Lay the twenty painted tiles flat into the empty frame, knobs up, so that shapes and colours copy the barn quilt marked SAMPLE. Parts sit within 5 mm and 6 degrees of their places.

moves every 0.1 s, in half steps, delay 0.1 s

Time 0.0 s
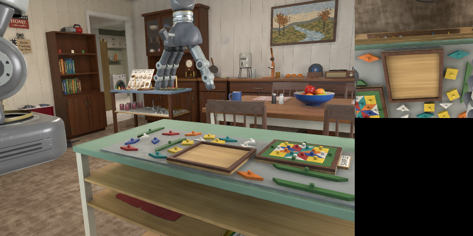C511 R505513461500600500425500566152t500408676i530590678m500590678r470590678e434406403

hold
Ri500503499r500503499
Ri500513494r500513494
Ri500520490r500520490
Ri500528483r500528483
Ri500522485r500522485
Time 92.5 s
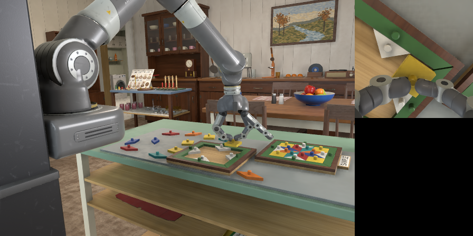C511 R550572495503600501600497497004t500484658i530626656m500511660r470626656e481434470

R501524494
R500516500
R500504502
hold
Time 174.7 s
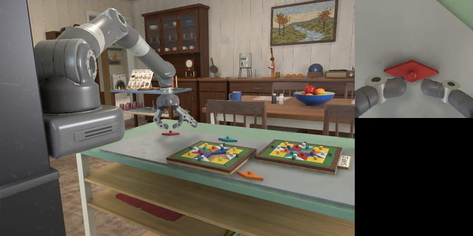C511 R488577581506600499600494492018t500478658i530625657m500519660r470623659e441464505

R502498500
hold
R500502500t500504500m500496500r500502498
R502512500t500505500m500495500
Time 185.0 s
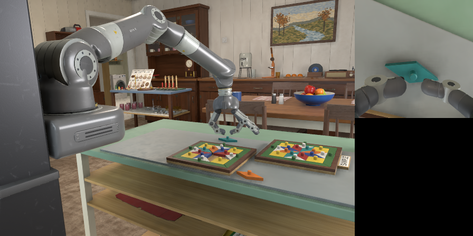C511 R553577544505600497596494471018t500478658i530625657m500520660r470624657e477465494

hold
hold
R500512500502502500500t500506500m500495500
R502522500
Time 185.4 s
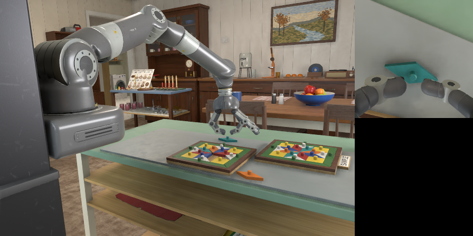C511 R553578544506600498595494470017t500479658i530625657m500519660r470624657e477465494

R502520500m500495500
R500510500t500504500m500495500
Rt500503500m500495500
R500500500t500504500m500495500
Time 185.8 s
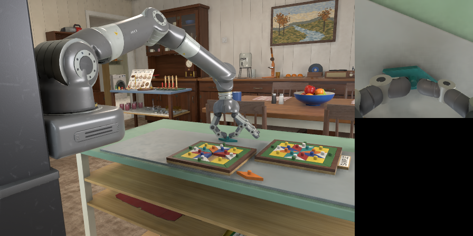C511 R553581544506600498595494470006t500484659i530625657m500513661r470624657e477467495

Rt500500499m500498499
Rt500501498i500497502m500495497r500496503
R500494500i500494505r500493506
R500482500t500503498i500494505m500494497r500492506
R500466500t500504498i500492506r500493506
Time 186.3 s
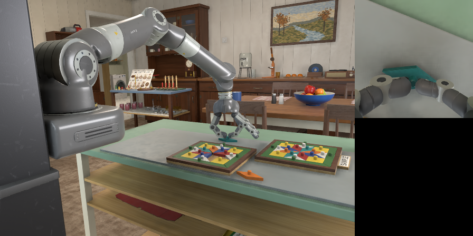C511 R553580544506600499595494470004t500484658i530621660m500512660r470620661e477465494

R500456498t500505498i500492506m500494497r500492506
R500456498t500505497i500492506m500493496r500492505
R500466500t500506497i500492505m500492496r500492505
R500482500i500492505r500492505
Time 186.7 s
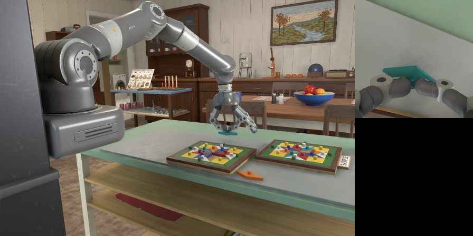C511 R553571544506600499595494470004t500484658i530612667m500512660r470610668e476460493

Ri500492505r500492505
R500500500i500492505r500492505
Ri500492505r500492504
Ri500505497r500506497
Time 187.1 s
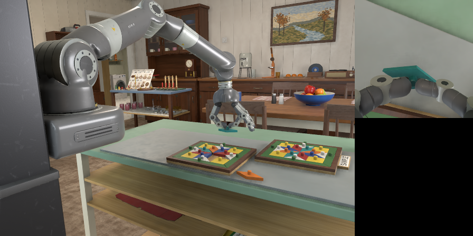C511 R553570544506600499595494470004t500484658i530602673m500512660r470601674e476460493

Ri500506497r500506497
hold
Ri500505497r500505497
Ri500505496r500505497
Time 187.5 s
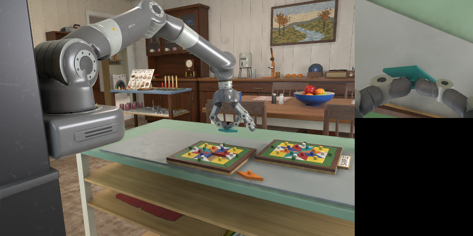C511 R553570544506600498595494470004t500484658i530608670m500512660r470606671e476460493

Ri500505496r500505497
Ri500505496r500505496
Ri500505496r500505496
hold
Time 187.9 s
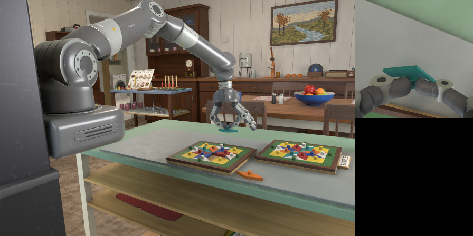C511 R553570544506600498595494470004t500484658i530614666m500512660r470612667e476460493

hold
R495500483500504500500i500509493r500511491
R489500459500508500500r500511491
R481498436500512500500i500508494r500510492e476456490
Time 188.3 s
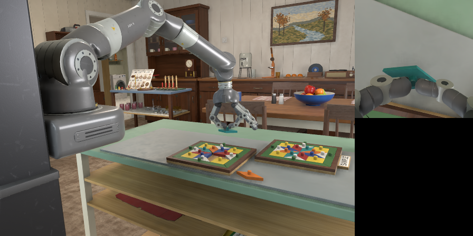C511 R552570540506600498594494467004t500484658i530621660m500512660r470622659e474457492

R477498419500516502500i500505496e473450486
R474500405500520502500
R473500395500522502500
R470498393498522502500
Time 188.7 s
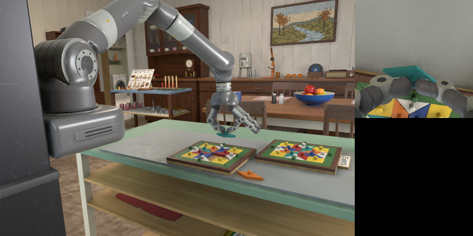C511 R547570519505600499589495454004t500484658i530626656m500512660r470626655e469445487

R471498395498522502500
R471500397498522502500
R473500395498522502500
R474502405499520504500
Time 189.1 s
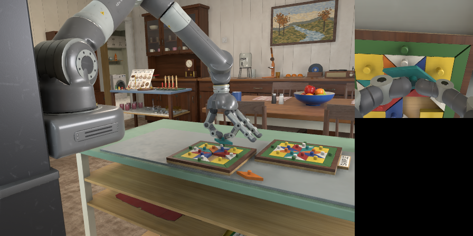C511 R540570496503600498579496439004t500485658i530626655m500512660r470626656e467434480

R479504418499518504500
R484510442498512502500
R490514463500508500500
R495520483
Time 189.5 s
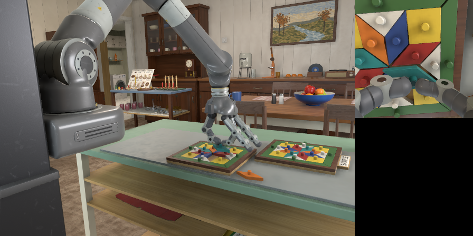C511 R536572482502600498573498431004t500485658i530626655m500512660r470626656e468430475

R499524494498500500500
R500516500
R500506502
hold
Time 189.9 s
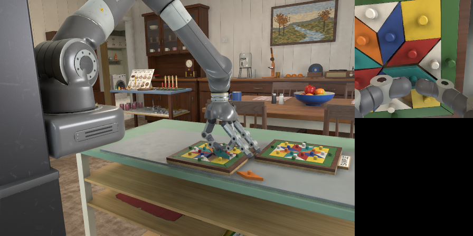C511 R536575482501600497573497431004t500485658i530626655m500512660r470626656e469432476

hold
R500500500
R500502498
R500506498
R500510500
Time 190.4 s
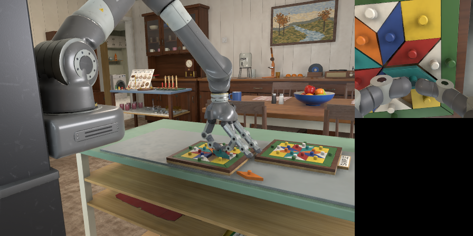C511 R536576482501600498573497431004t500485658i530626655m500512660r470626656e470433477

R502512500
R502510498
R501508496
R502506498
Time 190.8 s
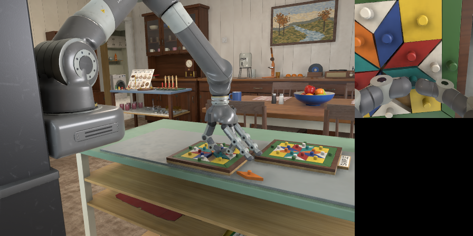C511 R536578481502600497573497431004t500485658i530626655m500512660r470626656e471434477

hold
R500502500
hold
hold
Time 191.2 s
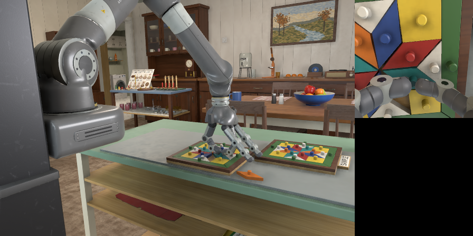C511 R536579481502600498573497431004t500484658i530626655m500512660r470626656e471434477

Rt500504498i500501499m500494497r500500499
Rt500501499i500500499m500498499r500500499
Rt500499500i500499500m500501500r500501500
Rt500498500m500502500r500499502
Rt500496500i500503498m500504500r500497503
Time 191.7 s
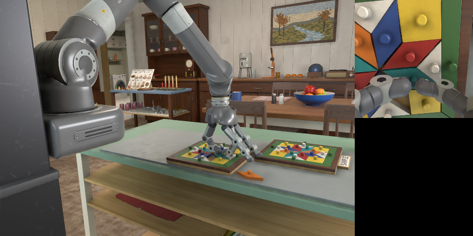C511 R536579481502600498573497431005t500484658i530622659m500512660r470626655e471434477

R500500500t500495500m500505500r500499501
Rt500495500i500504496m500506500
Ri500501499
hold
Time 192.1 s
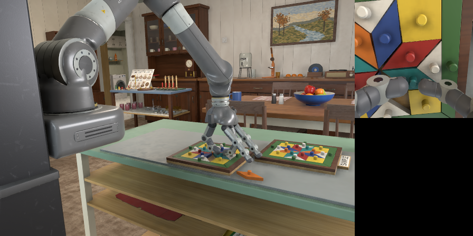C511 R536579481502600497573497431015t500479658i530625656m500518660r470625657e471434477

hold
hold
R500498500
R500496500
R500482500
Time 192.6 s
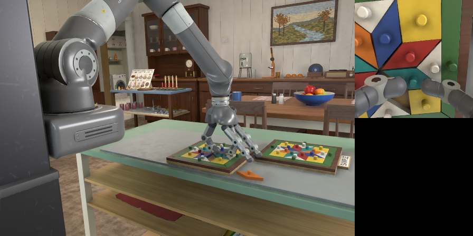C511 R536578481502600498573497431018t500478658i530625656m500519660r470625656e471434477

R501468496
R507466483498498500500
R515470465498494498500
R525484441500492498500
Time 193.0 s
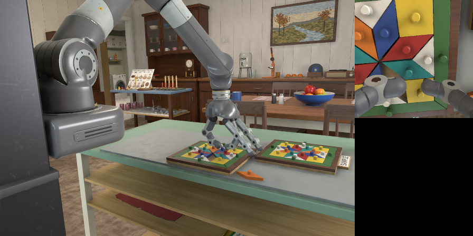C511 R538572477502600497574496433018t500478658i530625657m500519660r470625656e469430474

R534496422500490498500
R540504408500490498500
R539508406500490498500
R536516413500490498500
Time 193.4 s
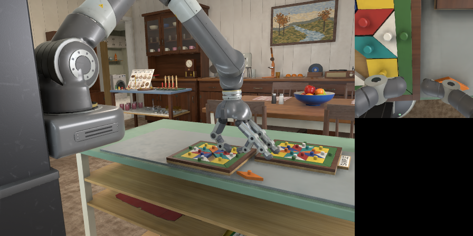C511 R546572458504600497579495439018t500478658i530625657m500519660r470625656e479428464

R532524424500490498500
R524526446
R515520465500496498500
R507510483
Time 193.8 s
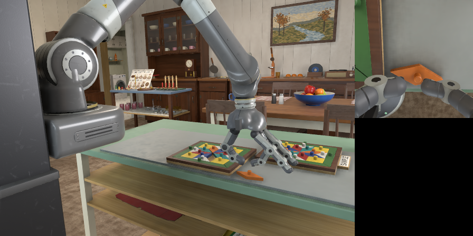C511 R551577445505600497582494444018t500478658i530625657m500519660r470625656e488430458

hold
R500500500
hold
R500502500t500506500m500496500
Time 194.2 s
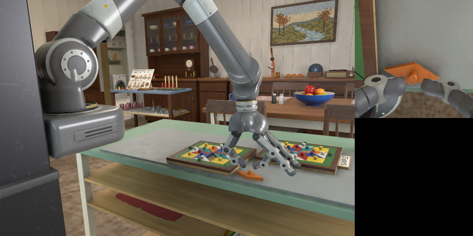C511 R551577445505600497583494444018t500478658i530625657m500519660r470625656e488430458

R500512500498500500500t500507500m500495500
R500522500m500495500
R500520500t500504500m500495500
R500510498t500503500m500495500
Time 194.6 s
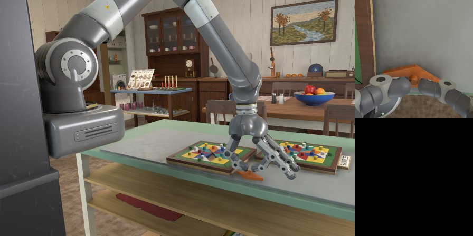C511 R551581444505600496583494444006t500484658i530625657m500514660r470625656e490432459

Rt500498500m500498500
R500502500t500500498i500498501m500498498r500499502
Rt500502498i500494505m500495497r500495505
R500500500i500493506r500493506
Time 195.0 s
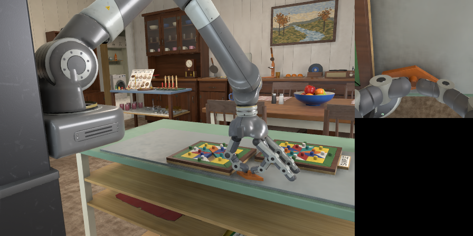C511 R552581444505600496583494444006t500484657i530623658m500513660r470624657e491433459

R498492500i500494505r500493506
R498482500i500492506r500495504
R500466500t500503498i500492506m500495498r500494505
R500456500t500504498i500492505r500493505
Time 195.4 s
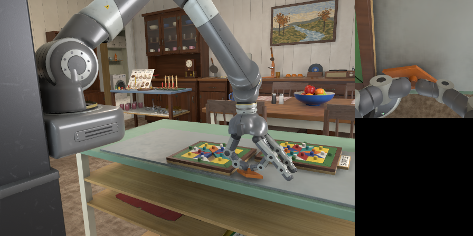C511 R551577444505600496583494444005t500484658i530614665m500512660r470617664e488430458

R500458500t500505498i500492505m500494497
R500466500i500492505m500493497r500496503
R500480500i500492505r500494504
Ri500492505r500494504
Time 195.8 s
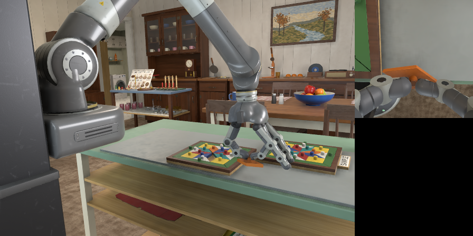C511 R551570444505600497582494444004t500485658i530604671m500512660r470610669e483426457

Rt500505497i500492504r500497502
Rr500498501
Ri500506497r500502499
Ri500506497r500504497
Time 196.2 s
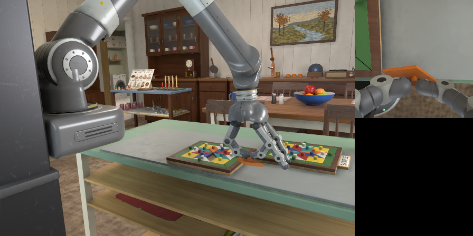C511 R551570444505600496583494444004t500485658i530598675m500512660r470606671e483426457

hold
Ri500506497
Ri500505497r500502499
Ri500505497r500502499
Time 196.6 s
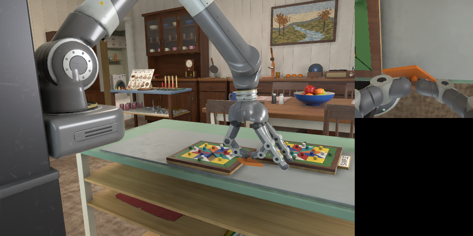C511 R551570444505600496583494444004t500485658i530607670m500512660r470605672e484426457

Ri500505496
Ri500505496r500502499
hold
hold
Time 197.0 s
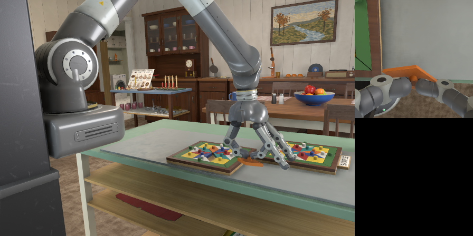C511 R551570444505600496583494444004t500485658i530612666m500512660r470607671e484426457

R492500511500510500500i500511492r500505497
R480500528500522502500
R469500546500536502500i500509493e467508546
R461500559500546502500i500506495r500506496
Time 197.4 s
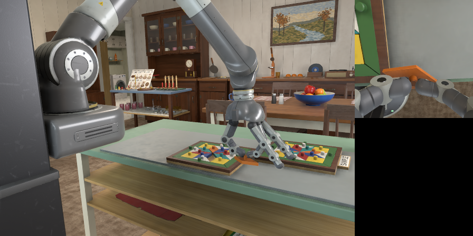C511 R547570450504600496572495431004t500485658i530622659m500512660r470611668e479427463

R452500569500552502500r500506495
R449500573500556502500r500505496
R449502573500558502500
R451502573500558502500
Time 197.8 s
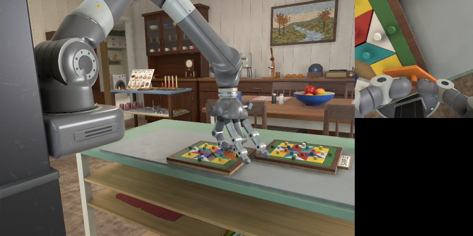C511 R536570466501600496537496407004t500485658i530626656m500512660r470613667e467430475

R456502566502552502500
R461504557502544500500
R472508541502532500500
R482514525500520502500
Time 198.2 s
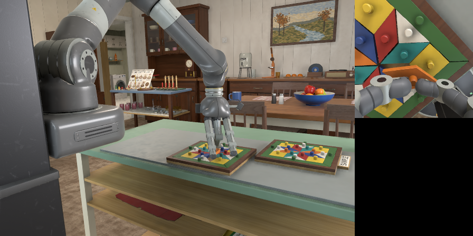C511 R528571479499600497503497400004t500485658i530626656m500512660r470614666e457433483

R492520511500510502500
R499524504
R500516500
hold
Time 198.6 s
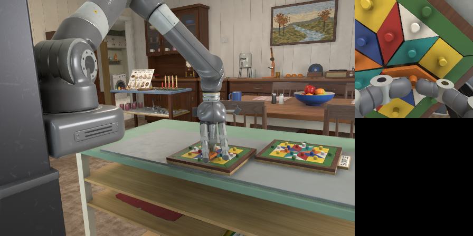C511 R527575480498600497499497400004t500485658i530626656m500512660r470614666e458436485

hold
hold
R500502500500496500500
R500504500498496500500
